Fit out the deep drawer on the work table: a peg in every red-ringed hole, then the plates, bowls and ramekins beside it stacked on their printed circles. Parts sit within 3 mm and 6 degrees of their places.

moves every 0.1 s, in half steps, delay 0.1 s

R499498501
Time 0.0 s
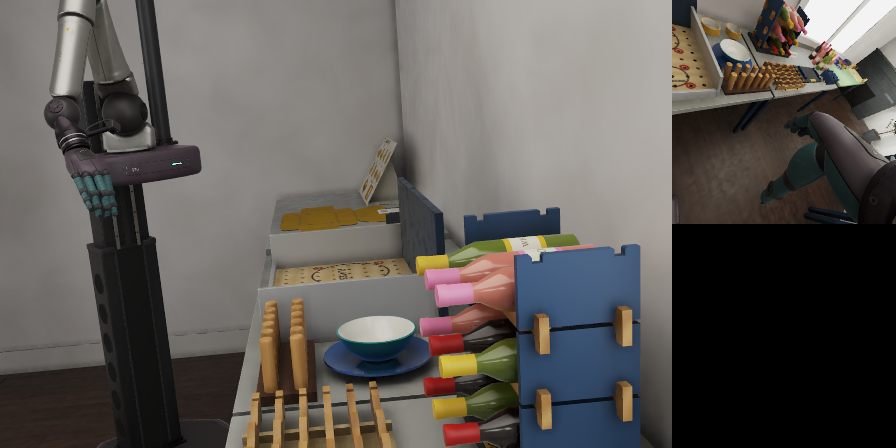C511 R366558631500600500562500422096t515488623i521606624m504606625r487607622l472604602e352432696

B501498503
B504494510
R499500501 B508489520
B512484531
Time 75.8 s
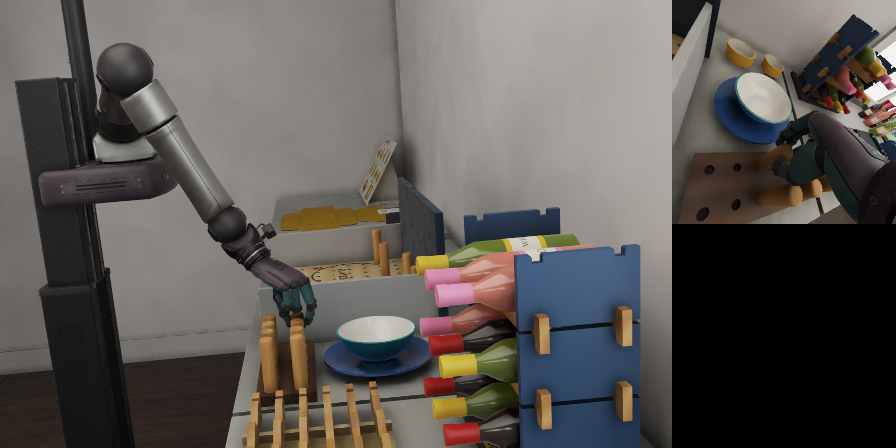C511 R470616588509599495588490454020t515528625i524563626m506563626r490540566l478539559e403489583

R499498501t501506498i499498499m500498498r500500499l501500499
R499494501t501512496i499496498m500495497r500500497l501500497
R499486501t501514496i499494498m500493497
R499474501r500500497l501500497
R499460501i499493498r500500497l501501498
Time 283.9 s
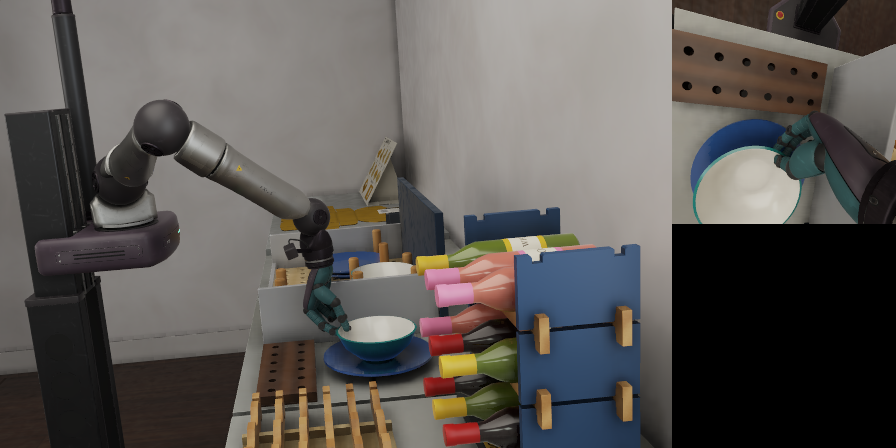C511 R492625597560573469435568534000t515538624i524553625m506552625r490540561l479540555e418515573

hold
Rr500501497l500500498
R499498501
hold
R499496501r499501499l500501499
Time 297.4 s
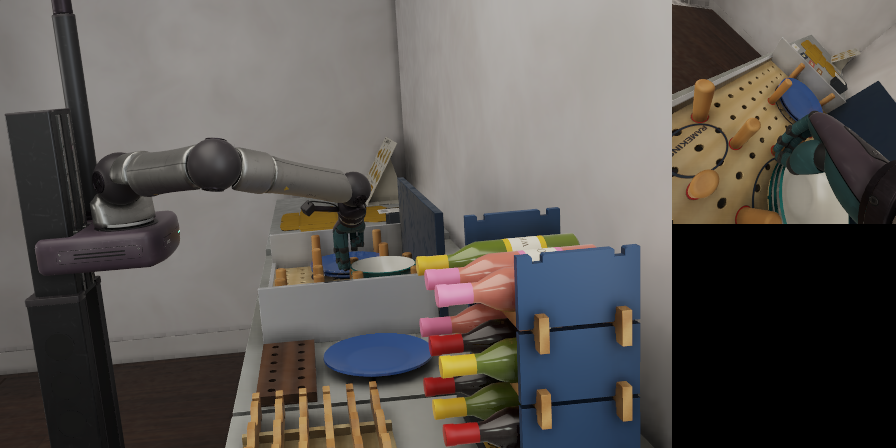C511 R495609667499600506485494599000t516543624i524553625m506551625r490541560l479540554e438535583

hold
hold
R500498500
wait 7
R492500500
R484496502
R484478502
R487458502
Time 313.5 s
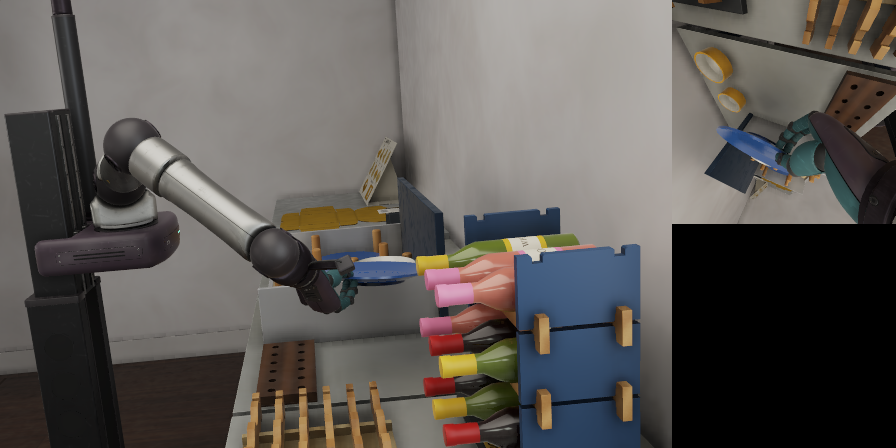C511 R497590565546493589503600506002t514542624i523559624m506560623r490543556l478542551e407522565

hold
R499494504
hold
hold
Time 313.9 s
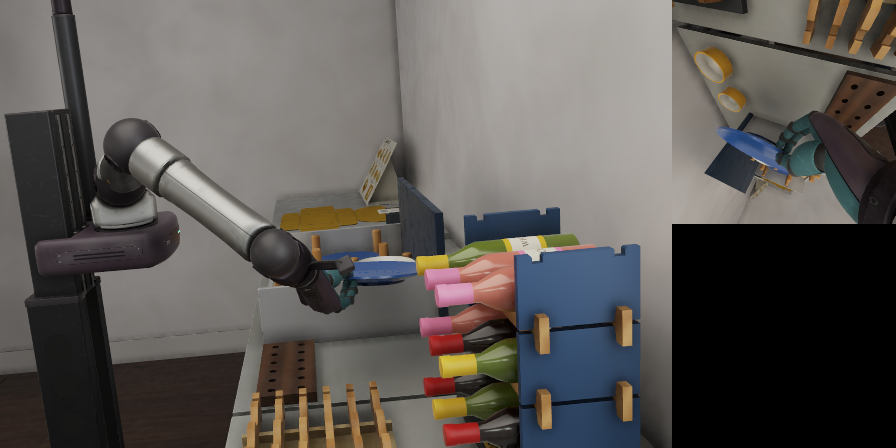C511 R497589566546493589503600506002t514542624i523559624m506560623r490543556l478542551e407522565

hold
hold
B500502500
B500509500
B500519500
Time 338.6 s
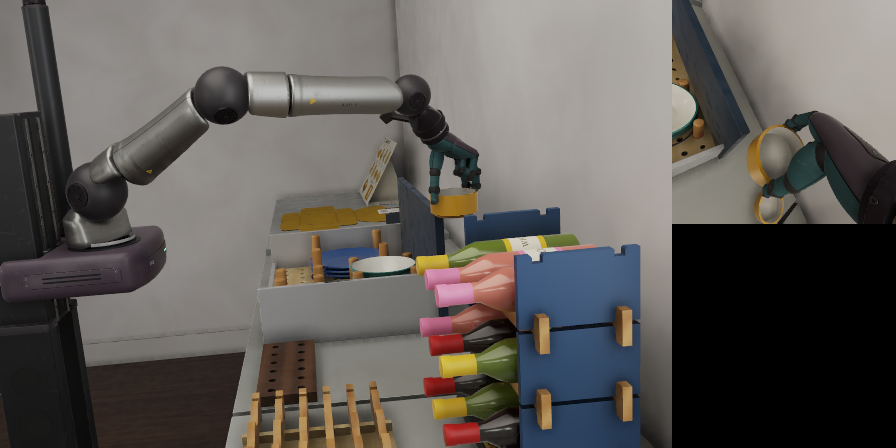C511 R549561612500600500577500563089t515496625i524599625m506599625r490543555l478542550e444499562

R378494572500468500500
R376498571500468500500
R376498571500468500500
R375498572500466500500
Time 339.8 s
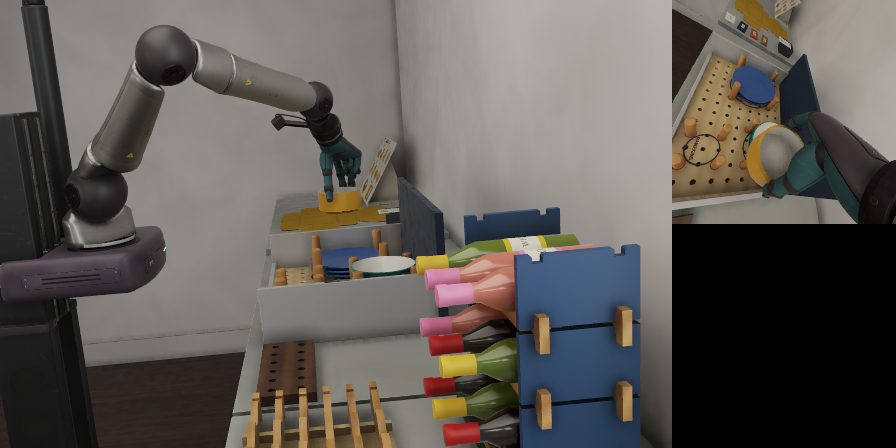C511 R490563646502600499533500594089t515495624i523599625m506599625r490543555l478542550e428485556

R394566560500472500500
R408586551500476500500t500529501i499484502m501484500
R425600542500480500500
R444610530501486501500
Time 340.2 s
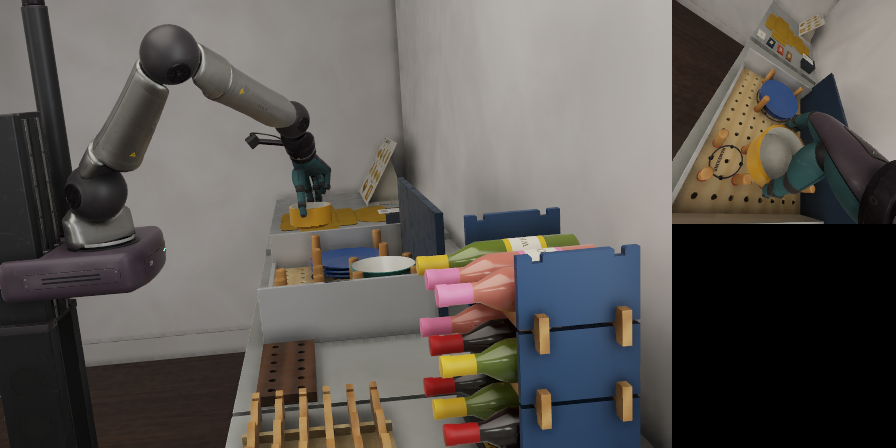C511 R474575656502600499519501598089t515495624i524599625m506599625r490543555l478542550e432486560

R461610521501490501500
R476596511
R486576503
R492548500
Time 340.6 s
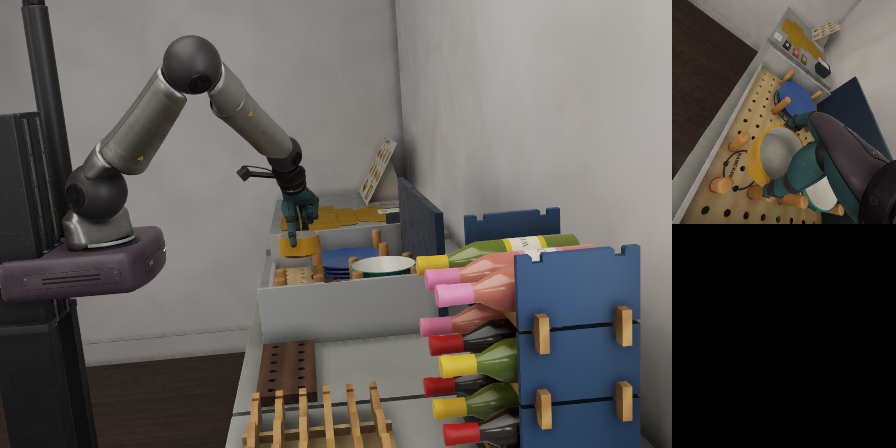C511 R468593659501600500513500599089t515495624i524599625m507599625r490543555l478542550e439491564

hold
hold
R499500499
hold
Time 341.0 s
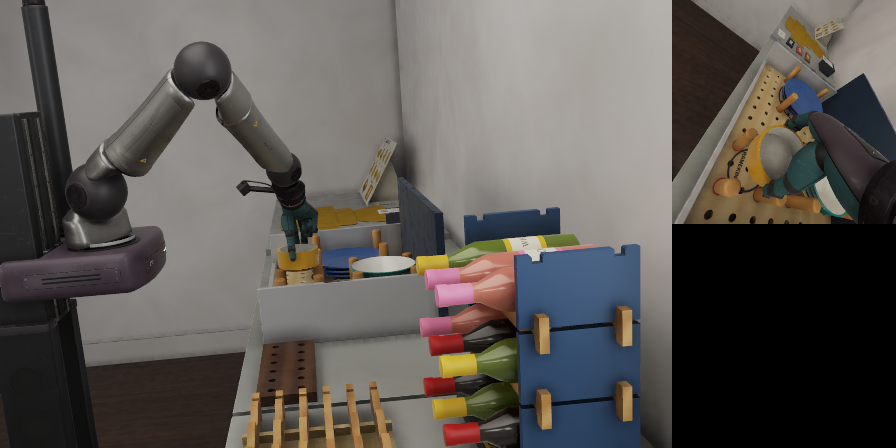C511 R468597659501600500513500599089t515495624i524599625m507599625r490543555l478542550e441492566

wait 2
R497502489500500497500t500528502m500485500
R495508482t500526502i498485502m500486500
R495524482500498497500t500524502i498486502
R497540489t500524502m501487501
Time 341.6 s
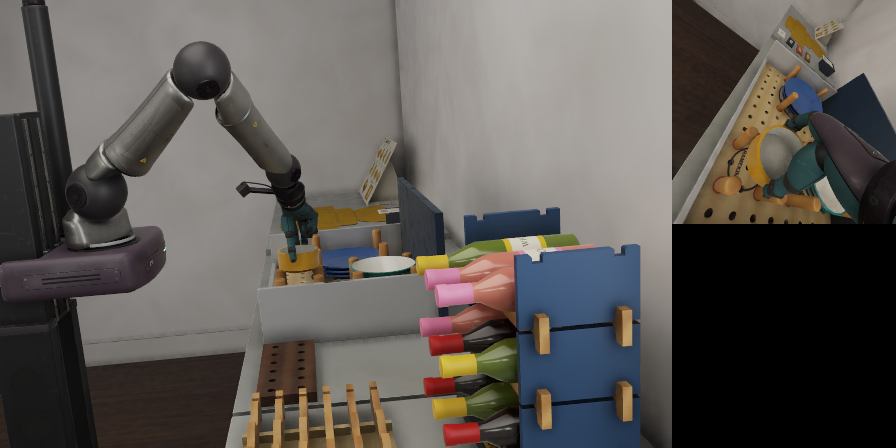C511 R467598658503600499513500599089t514495624i524599625m506599625r490543555l478542550e441493565

R500550494t500523502i499487501m501488500
R500556497
R499556499t501522502i499488501
R499556499
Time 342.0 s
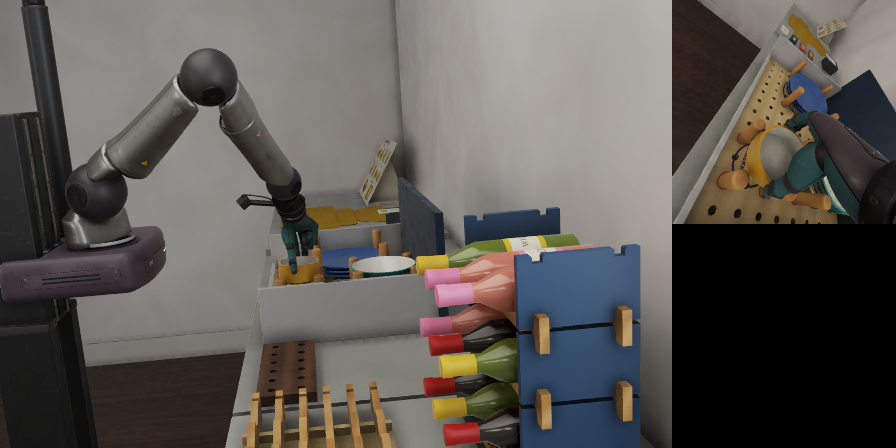C511 R468606657503600500512500599089t514495624i524598625m507599626r490543555l478542550e445497567

R497558500
R497558497
R496556499
R499552499
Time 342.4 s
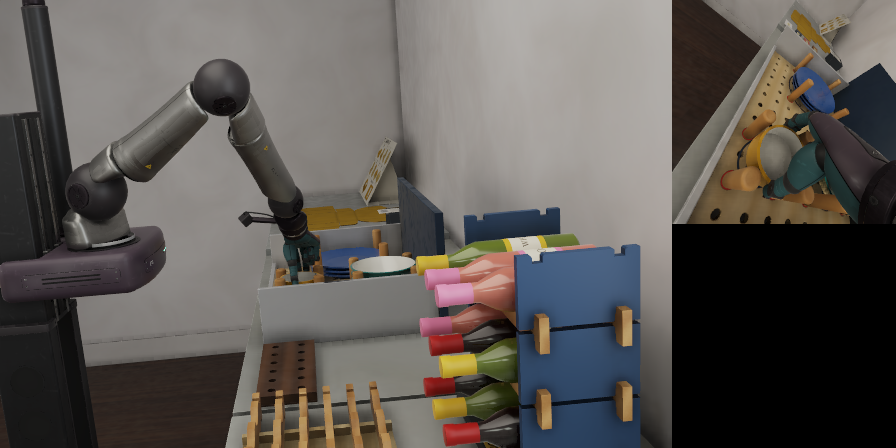C511 R468616657503600500512500599089t514495624i524599625m507599626r490543555l478542550e449502570

R499544499
R499534499
hold
R499508499
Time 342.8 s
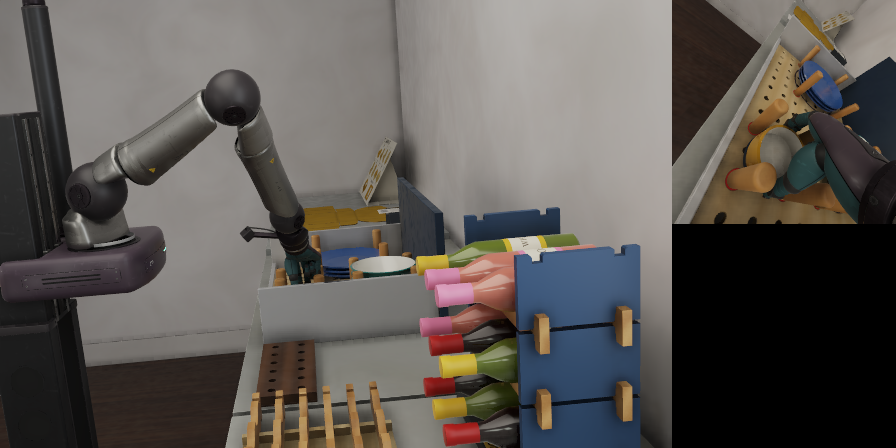C511 R468623657503600500512500599089t514495624i524599625m507599626r490543555l478542550e452506572

hold
hold
Rt502521502i498488502m500488500
hold
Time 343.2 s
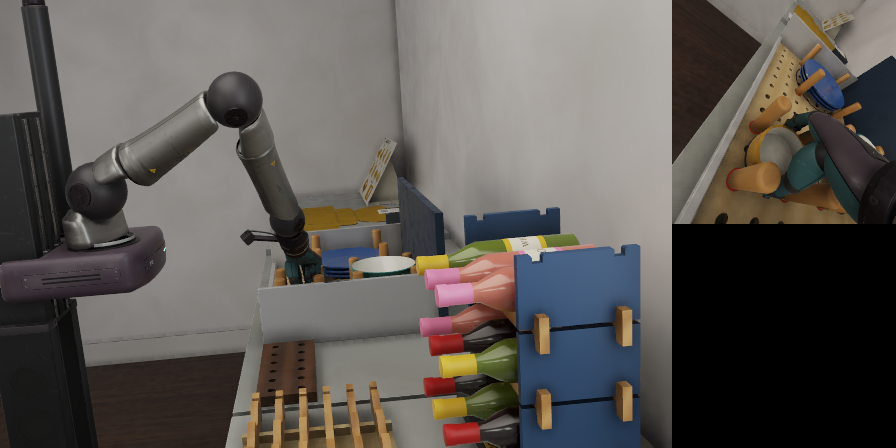C511 R468624657503600499512500599089t515495624i524599625m507599625r490543555l478542550e452506573

hold
Rt500511501i499494501m500494500
Rt499500500i501500500m501500500
R497496500t499498500i500502500m500502500
R497492500t499497500i500504500m500504500
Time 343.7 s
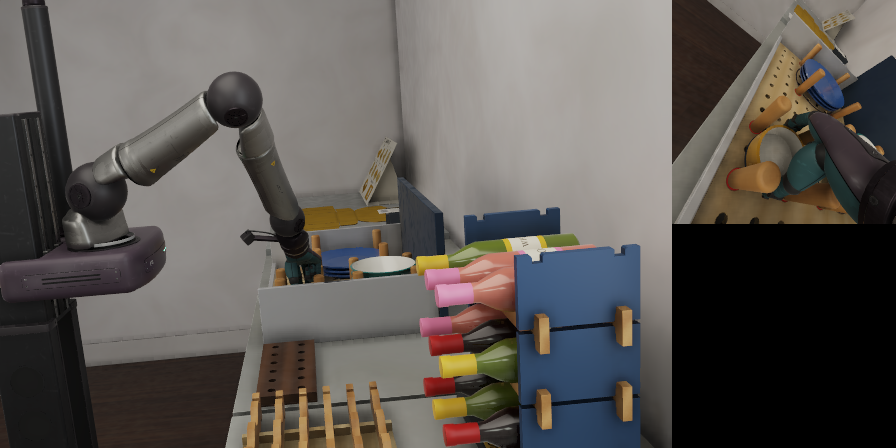C511 R468624657503600500513500599093t515492624i525600625m507600625r490543555l478542550e452506573

R497476500t500495499i499507499m500506500r500499502l500499501
R499456499m500505500r500496504l501498505
R497430497i500502499r500499505l501499504
R497408497r500499503l501498504
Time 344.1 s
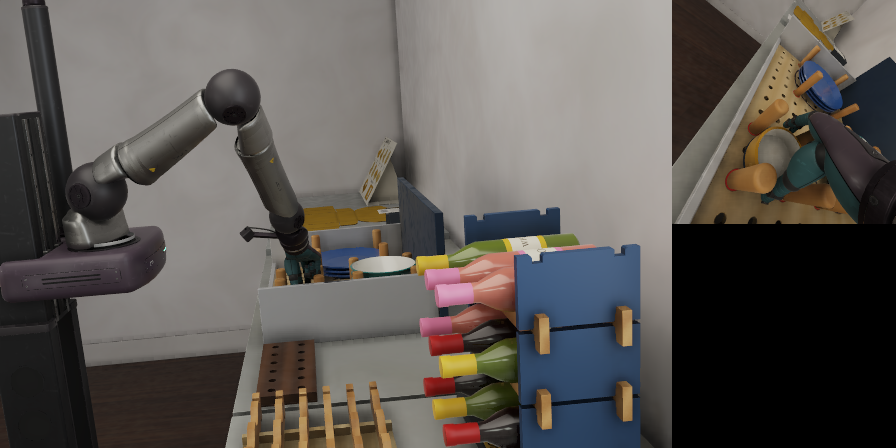C511 R468619657503600500513500599096t515488623i524607624m507606625r490541558l478540553e450502571

R499396499r500501505l500499504
R499394499l500499504
R499406499
R497424500r500500502l501500502e465472473
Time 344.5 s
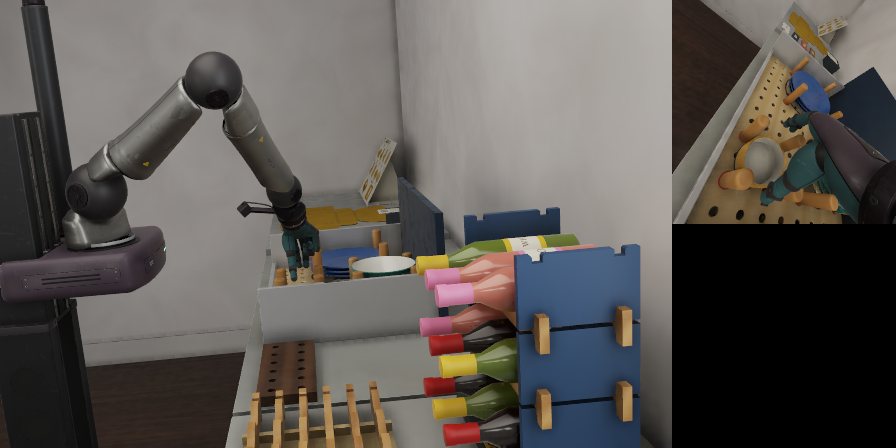C511 R468603657503600500513500599096t515487623i524606624m507606625r490541564l478539558e442494565

R499452499e478484482
Re490494490
R499490499r500499501
hold
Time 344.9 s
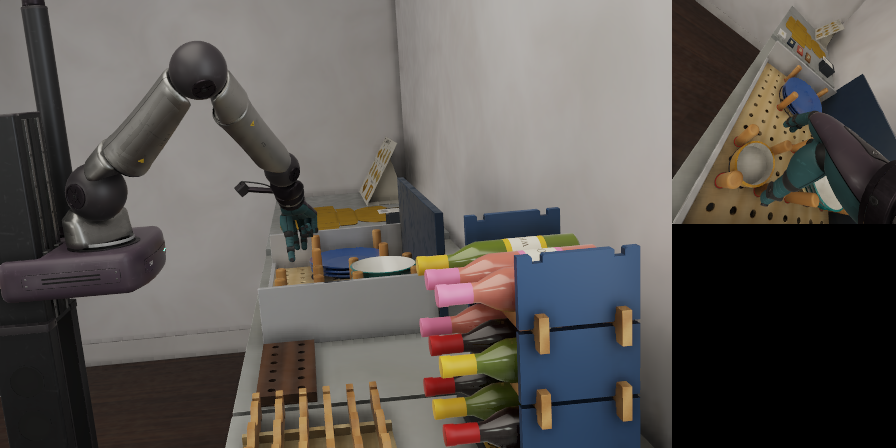C511 R467596657503600499513500599096t515487623i524606624m507606625r490541565l479539560e439492563

hold
hold
R516498482500510500500
R537500463500520500500
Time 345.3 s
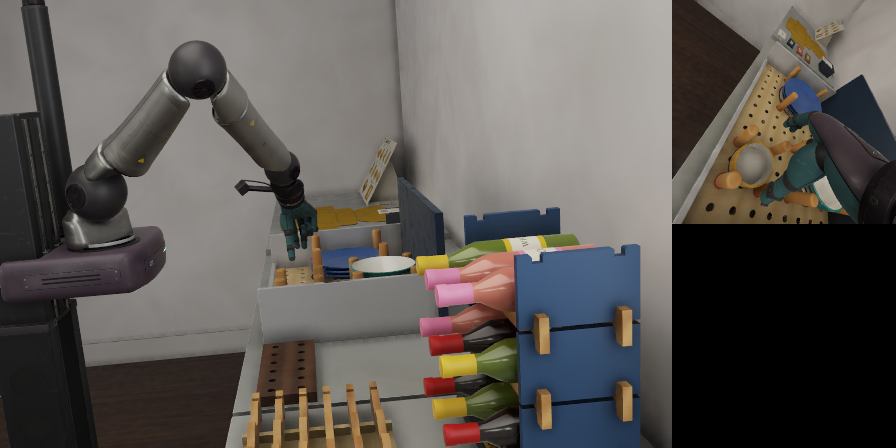C511 R468596657503600499513500599096t515487623i524606624m507606625r490540566l479539560e439492563

R563498441500532500500
R580498427500542500500
R591498418500548500500
R598498413500550500500
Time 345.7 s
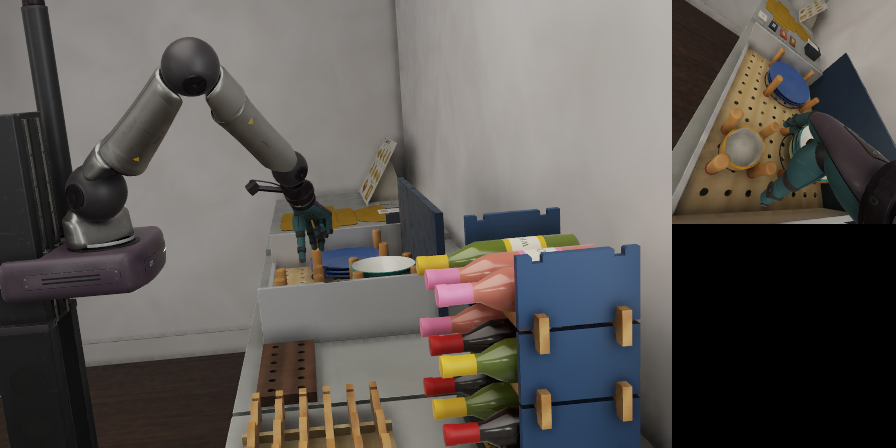C511 R482595645502600499537500593096t515487623i524606624m507606625r490540566l479539560e436490560

R600500410500550500500
R602500409500550500500
R600498408500550500500
R599498409500552500500
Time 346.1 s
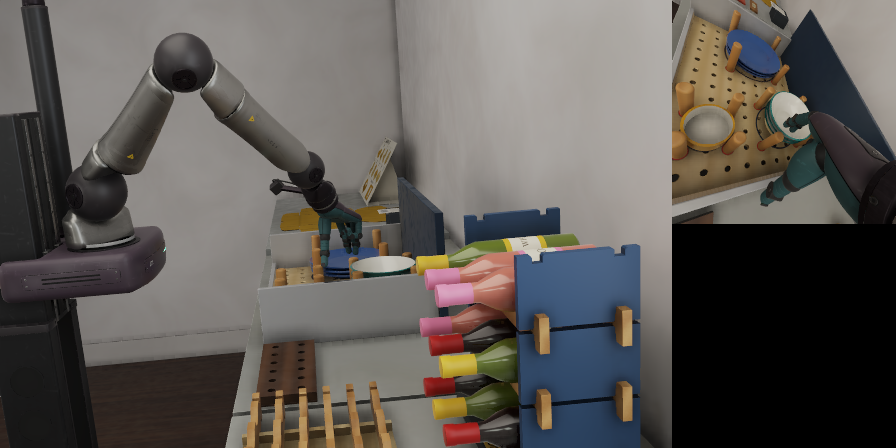C511 R496596632501600499558500581096t515487623i524606624m507606625r490540566l479539560e434488560

R599498409500552500500
R600498410500552500500
R600498410500550500500
R600498410501550499500
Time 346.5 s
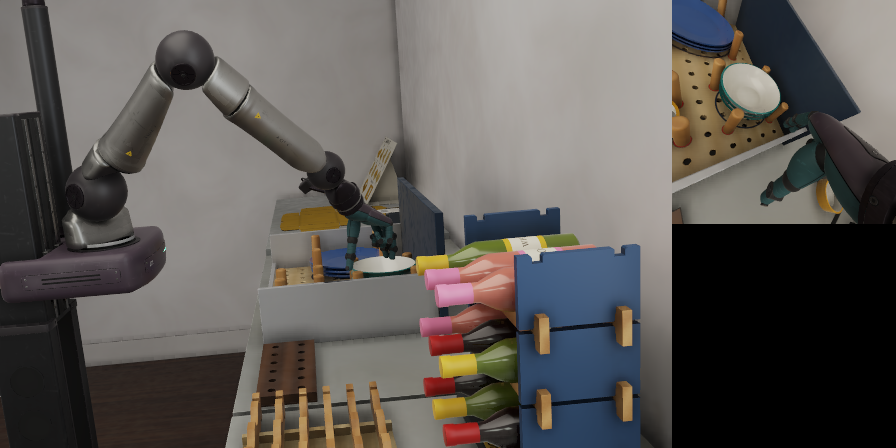C511 R513596618500600499579501561096t515487623i524606624m507606625r490540566l479539560e435487563

R599498412500550497500
R599498412499550499500e529512536
R599498412499550499500
R600500410500552500500
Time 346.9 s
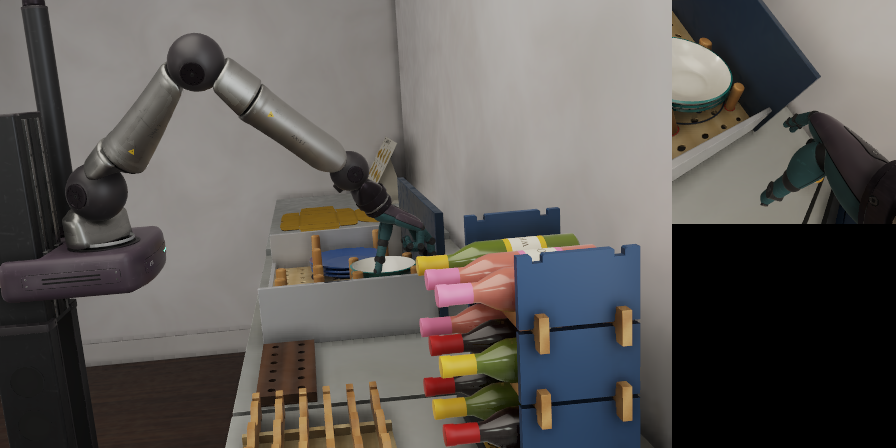C511 R530596604500600499593501537096t515487623i524606624m507606625r490540566l479539560e439489568

R599504409501552499500
R600508410501552499500
R600514410499550499500
R599522412499550499500
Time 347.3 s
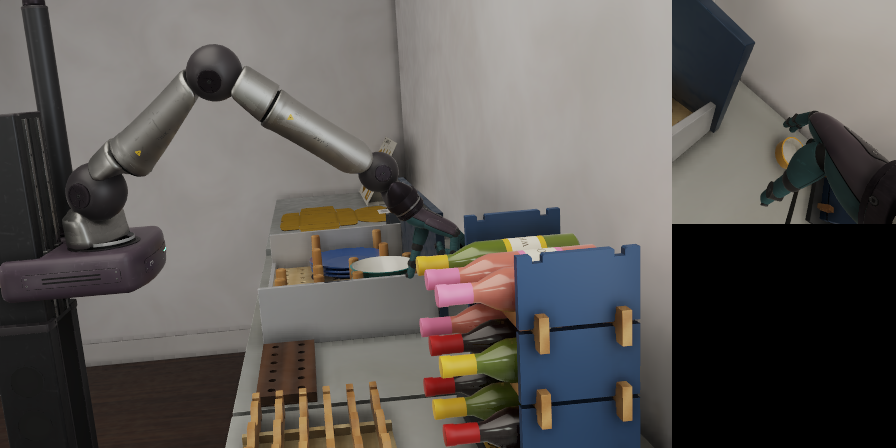C511 R548598587499600500600501505096t515487623i524606624m507606625r490540566l479539560e447495574

R599536412499550499500
R596552415500550497500
R584576425500544497500
R569594438499536499500
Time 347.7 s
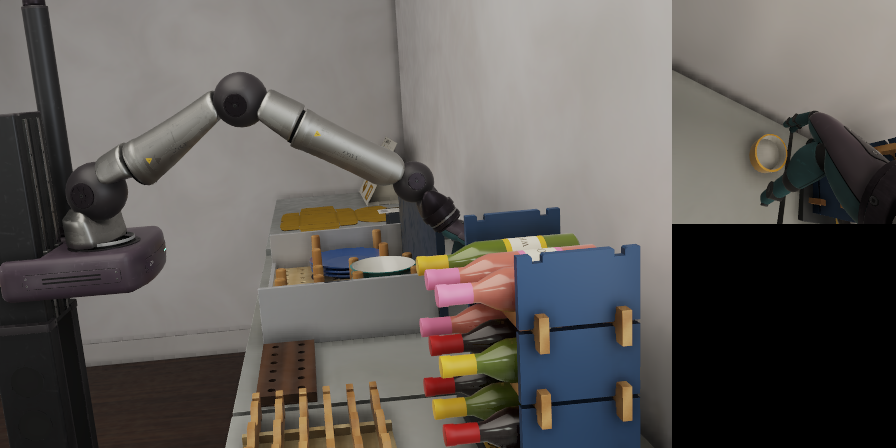C511 R562605575500600500598500481096t515487623i524606624m507606625r490540566l479539560e456511580

R544596459499524499500
R525584477500514500500
R510556490
hold
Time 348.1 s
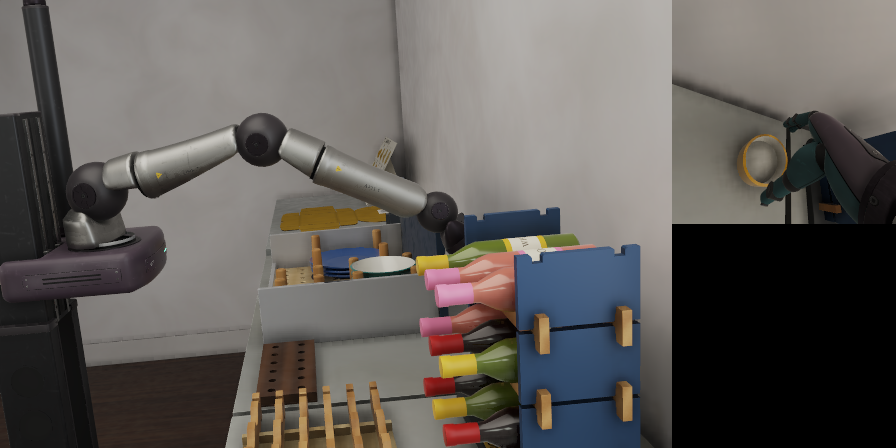C511 R569618570499600500596501470096t515487623i524606624m507606625r490540566l479539560e462527582

hold
R497502500
hold
hold
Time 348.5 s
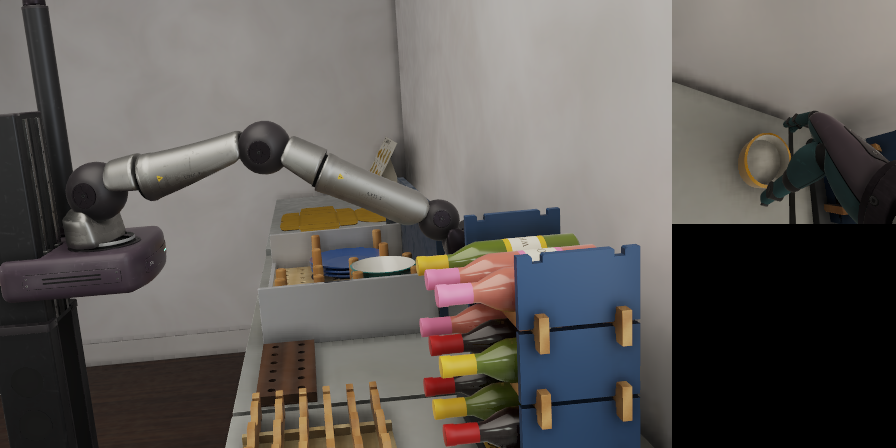C511 R569620570500600500595500470096t515487623i524606624m507606625r490540566l479539560e462529582

hold
R497522500499500499500
R497546500
R496562502
R497558500
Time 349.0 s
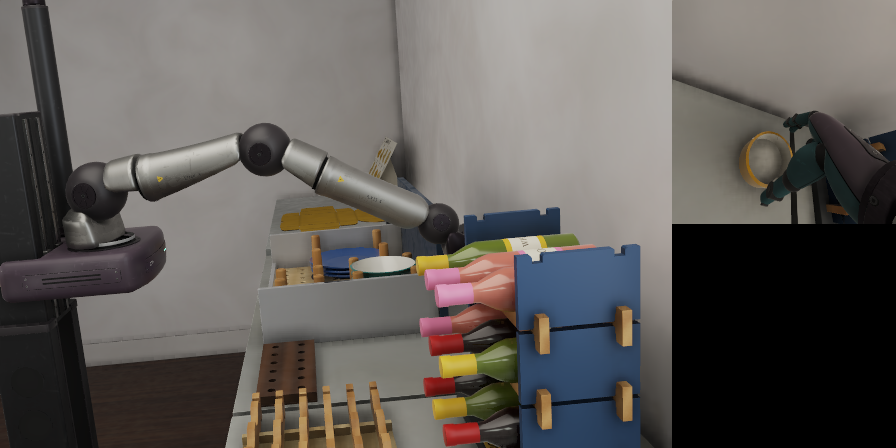C511 R569626570500600500595500470096t515487623i524606624m507606625r490540566l479539560e463533583

R497540500
hold
hold
hold
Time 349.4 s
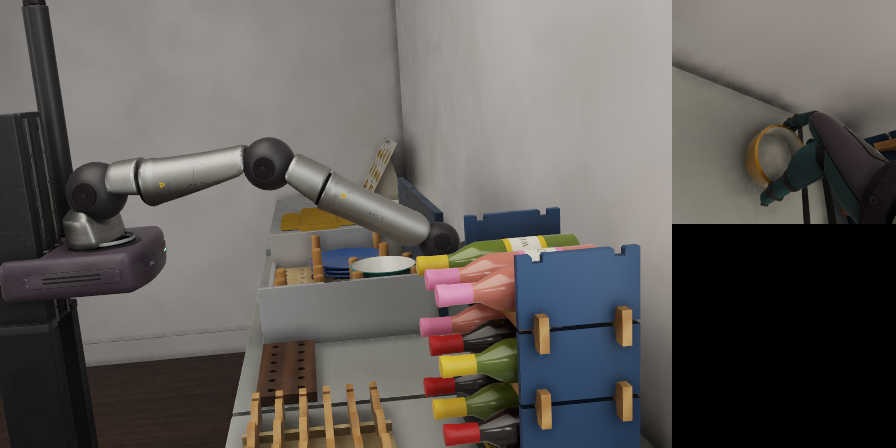C511 R569631570500600500595500470096t515487623i524606624m507606625r490540566l479539560e463537583

hold
Rt500505502i500490502m499495500
hold
R497500500i500491501
Ri500500501m500495500
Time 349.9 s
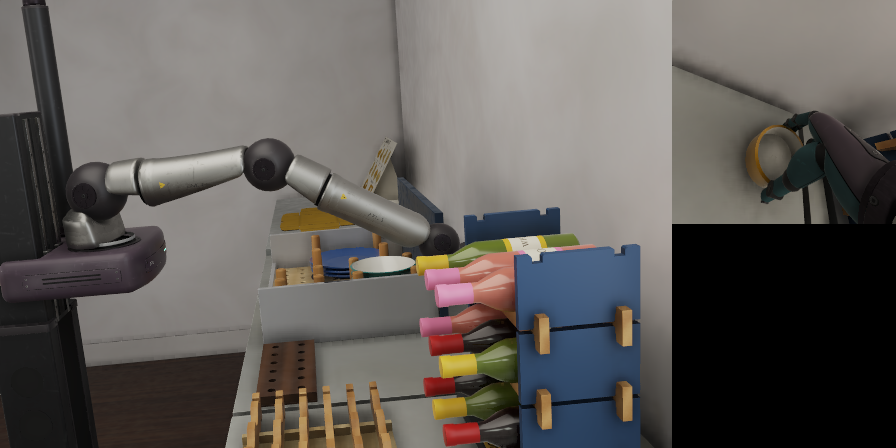C511 R569631570500600500595500470096t515490624i524599625m506602625r490540566l479539560e463537583

hold
Ri499500500m500495500
Rt500507502i499495501m500498500
Rt500519503i499490501m500493500r500500498l500500498
Rt501530504i499486502m500488500r500500497l500500497
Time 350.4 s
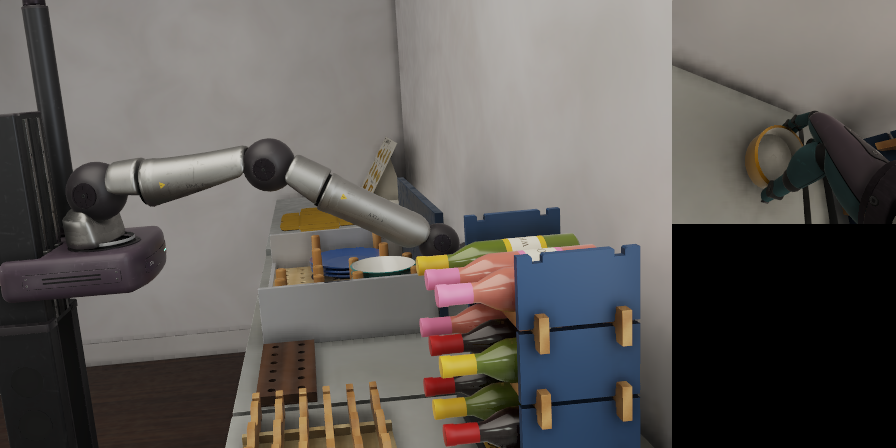C511 R569631570500600500595500470092t515493624i524600625m506599625r491540565l479539559e463537583

Rt501531503i499485502m500486500l501500497
Ri499484502m500485500r500500497l501500497
Rr500500497
Rl500500498
R497500500r499500497l500500498
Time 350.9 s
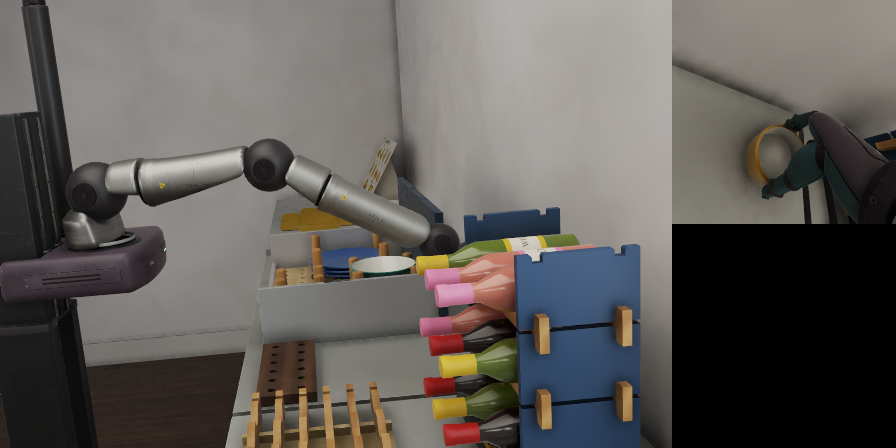C511 R569631570500600500595500470090t515494625i524599625m506599625r491540561l479539555e463537583

hold
Rt500528502r500501497l500501498
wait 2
R499490499i500484502r499501499l500501499
R499474499
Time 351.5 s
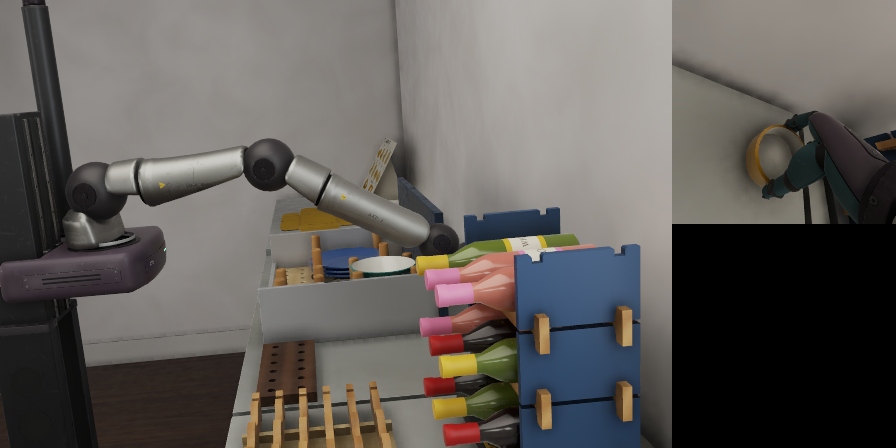C511 R568631571500600500595500470090t515494625i524599625m506599625r490541557l479540552e463537583

R499452499
R499432499r500501499l500501499
R497416500
R497406500
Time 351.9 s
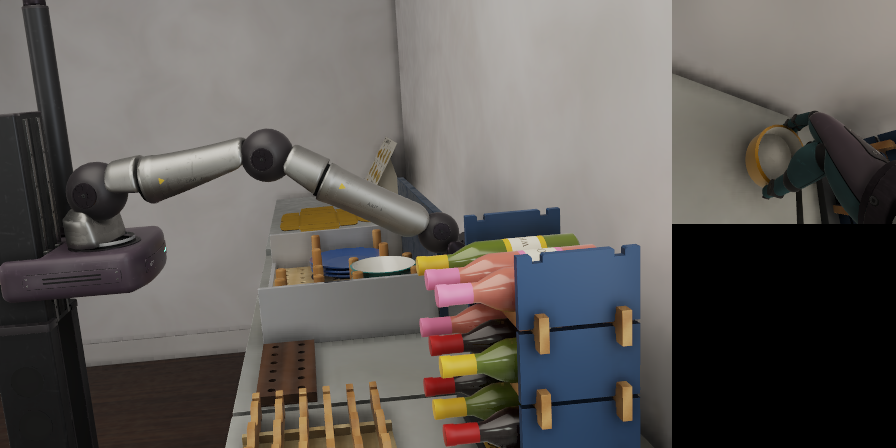C511 R569621570500600500595500470090t515494625i524599625m506599625r490542556l478542551e462530583

R497398500
R497394500
R497394500
R497400500
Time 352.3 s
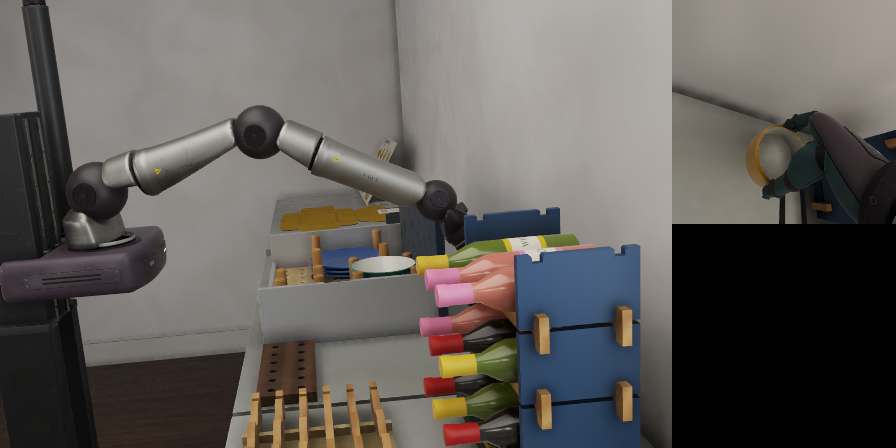C511 R568606570500600500595500470090t515494625i524599625m506599625r490542556l478542551e460519583

R497410500
R497426500
R497448500
R499468499
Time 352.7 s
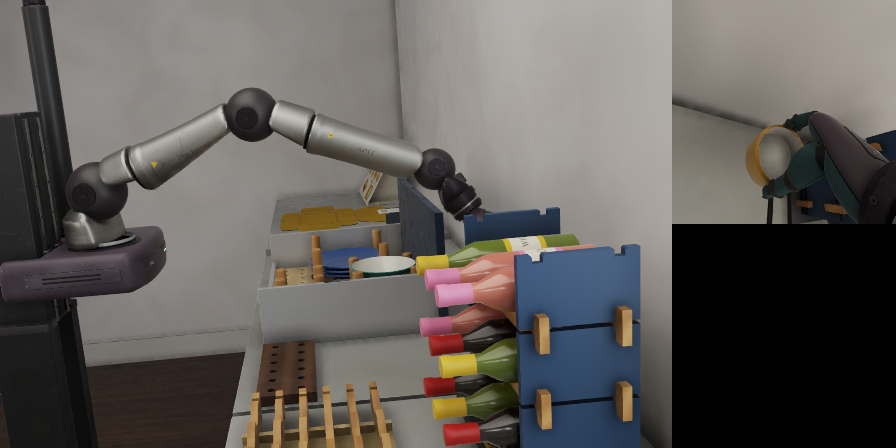C511 R568594570500600500595500470090t515494625i524599625m506599625r490542556l478542551e457512583

hold
hold
hold
hold
Rt501527503r500501499
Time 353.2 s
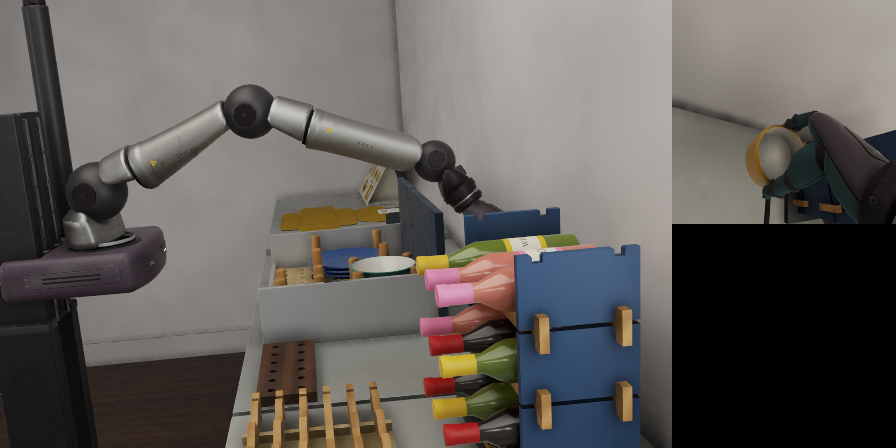C511 R569592570500600500595500470090t514494625i524599625m506599625r490543556l478542551e457512583

R494498503
R482498516500506500500e495482511
R464498532500514500500e487460532
R442498550500522500500
R424496563500528500500
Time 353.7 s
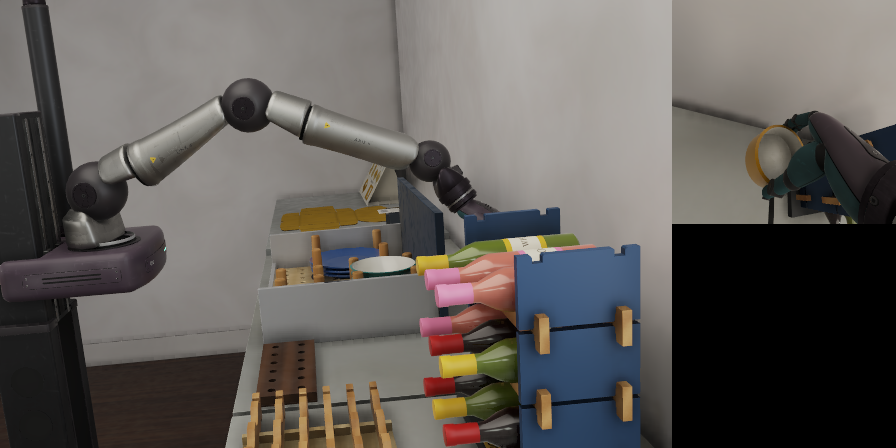C511 R564593574500600500593500464091t514493625i524599625m506599625r490543556l478542551e455506587

R410496575500534500500
R404496580500536500500
R401496582500538500500
R398496583500540500500
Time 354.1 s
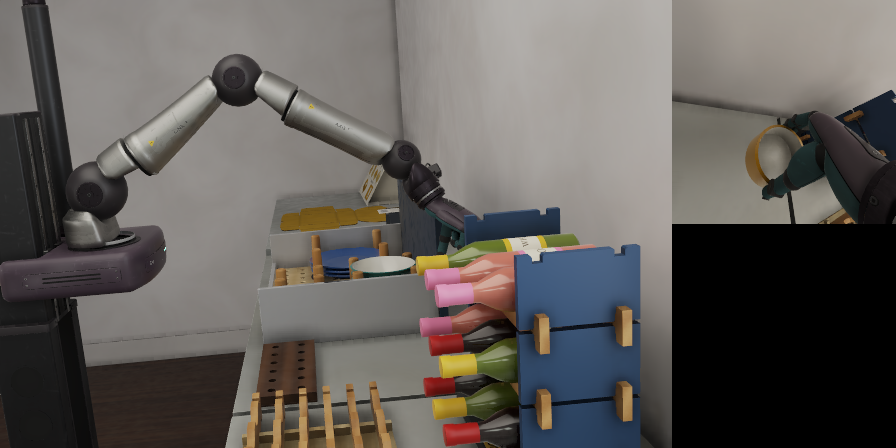C511 R548592589500600500584500445091t514493625i524599625m506599625r490543556l478542551e449494605

R398496583499540501500
R397498584499540501500
R398498585499540501500
R398498585499540501500
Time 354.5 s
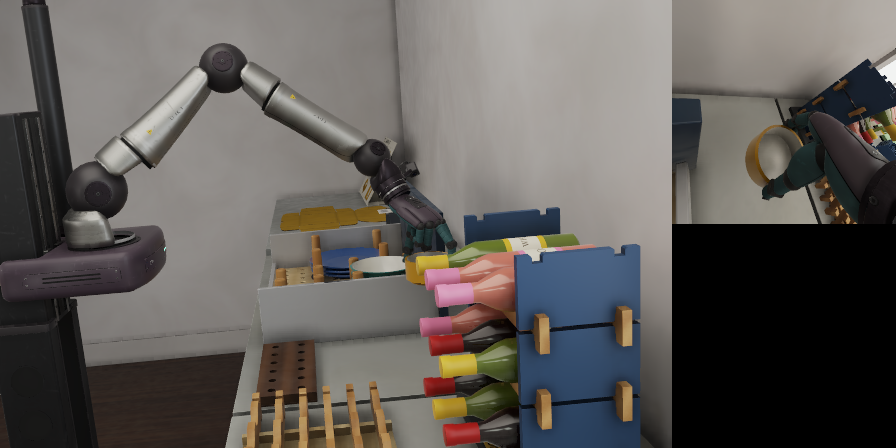C511 R533592601500600500571500430091t514493625i524599625m506599625r490543556l478542551e439489623

R398498585499540501500t502527503m499485500
R398498585499538501500
R398498585500538500500
R398498585500538500500
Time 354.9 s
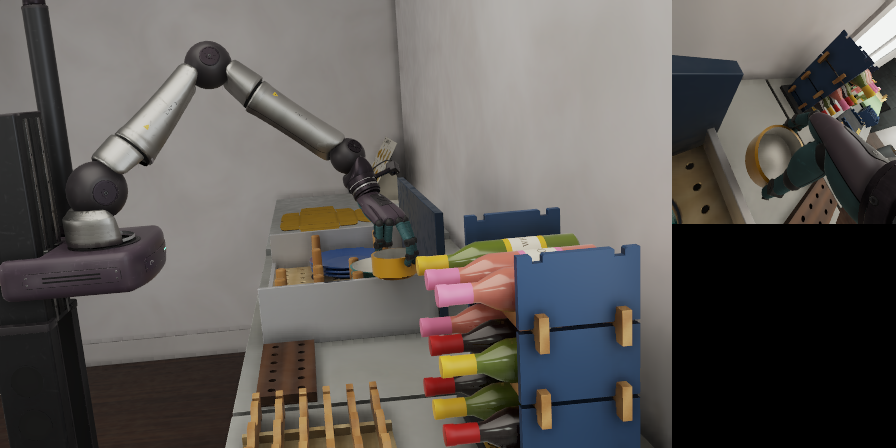C511 R517592615500600499555499416091t515493625i524599625m506599625r490543556l478542551e429487636

R398498585499540501500e448494550
R400498587500540503500
R400498587500540503500
R398498585500538503500
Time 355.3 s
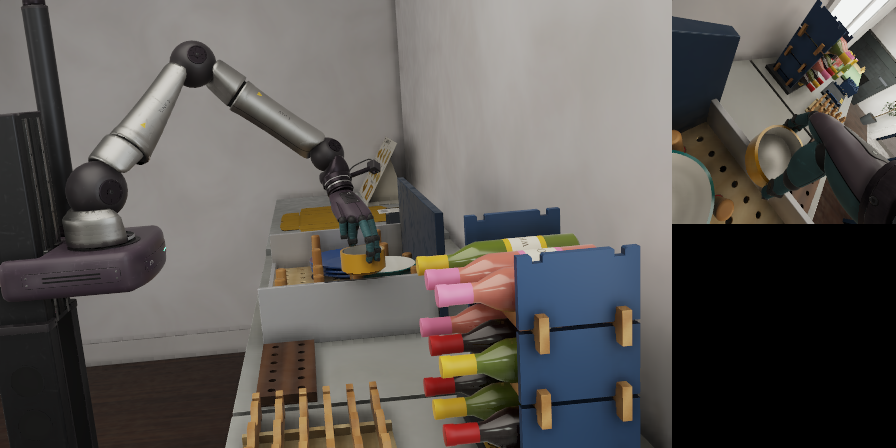C511 R499592630500600499532499405091t515493625i524599625m506599625r490543556l478542551e420485644

R397500587500538503500
R398500585500538500500
R400498587500538500500
R401498585501538501500
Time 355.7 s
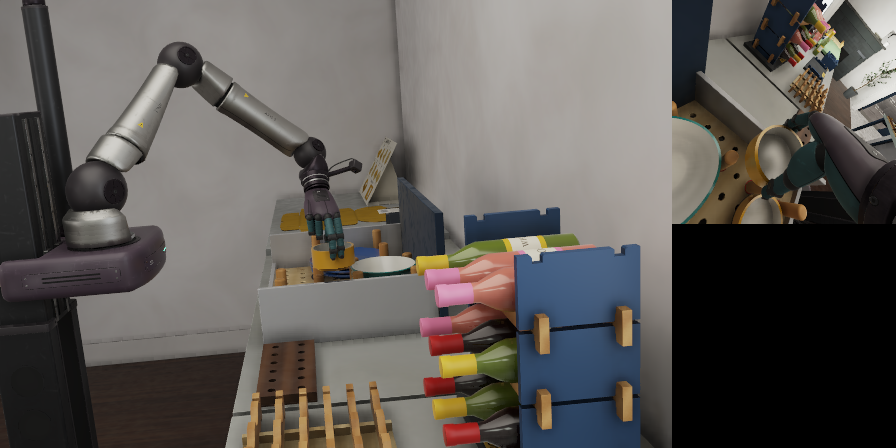C511 R485592643500600499514499401091t515493625i524599625m506599625r490543556l478542551e412485650

R405502581500536503500
R413506572500534503500
R432518555500526503500
R455524537501518501500t500527503
